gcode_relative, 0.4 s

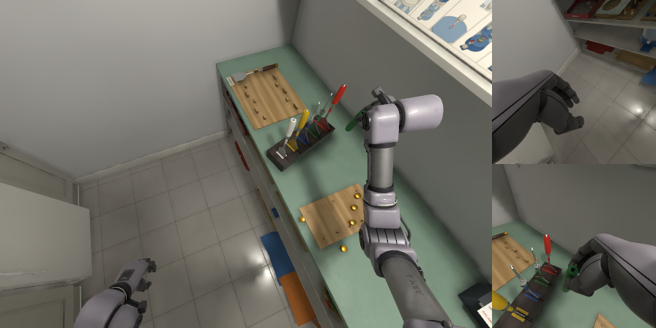R 596 -432 357, 35 25 -90, 57 -82 -1, 18, tips 15 30 124, 22 64 125, 5 62 125, -12 43 56, -28 40 51. L 195 337 73, -21 0 -98, -98 4 21, 26, tips 15 -26 124, 22 -68 126, 5 -68 126, -11 -40 66, -27 -38 59. Base. Camera 222 -7 851, 44 -5 -90, -11 -99 0

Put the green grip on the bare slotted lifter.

T1 G91 G1 X82.8 Y7.9 Z29.2 A0.2 B0.0 C-9.8 S3.9
T2 G91 G1 X0.0 Y0.0 Z0.0 A0.0 B0.0 C0.0 S26.7
